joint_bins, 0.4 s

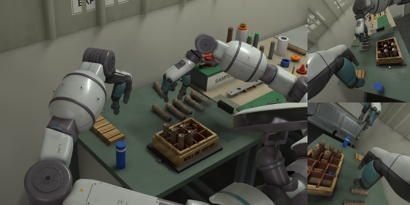R joints 119 51 -62 93 107 -75 -34, 794 -189 158, 5 7 -100, 26 96 8, 23, tips 21 28 153, 23 88 155, 9 54 93. L joints 140 46 -79 99 105 -71 -5, 758 96 253, 0 1 -100, -49 87 0, 34, tips 21 -20 153, 21 -95 155, 9 -54 93. Torso joints 243. Base. Camera -321 857 1126, 64 -54 -55, -63 -78 3

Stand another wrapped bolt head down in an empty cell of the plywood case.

119 121 130 108 118 128 61 49 128 128 128 128 128 128 128 128 128 128 128 128 128 128 128 128 73 128 128 128 128 128 128 128 128 128 128 128 128 128
